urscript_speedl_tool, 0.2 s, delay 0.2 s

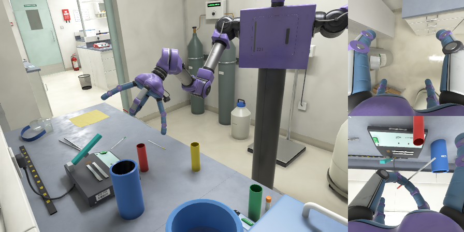R -192 350 832, -59 64 -49, 14 -52 -84, 0, tips 0 -8 163, 140 0 161, 0 8 163, -121 0 175. L 710 157 756, -5 83 -56, -100 0 10, 195, tips 0 110 179, 110 0 179, 0 -110 179, -110 0 179. Camera 587, -3 40 91, 100 8 0

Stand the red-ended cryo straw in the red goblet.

speedl(in_tool([-0.024, 0.064, 0.051, 0.03, 0.02, -1.01]), a=5) # right
rq_move(255) # right
set_thumb([0.000, 0.000, 0.000]) # right
set_index([0.000, 0.000, 0.000]) # right
set_middle([0.000, 0.000, 0.000]) # right
set_ring([0.000, 0.000, 0.000]) # right
speedl(in_tool([0.000, 0.000, 0.000, 0.00, 0.00, 0.00]), a=5) # left
rq_move(0) # left
set_thumb([0.000, 0.000, 0.000]) # left
set_index([0.000, 0.000, 0.000]) # left
set_middle([0.000, 0.000, 0.000]) # left
set_ring([0.000, 0.000, 0.000]) # left
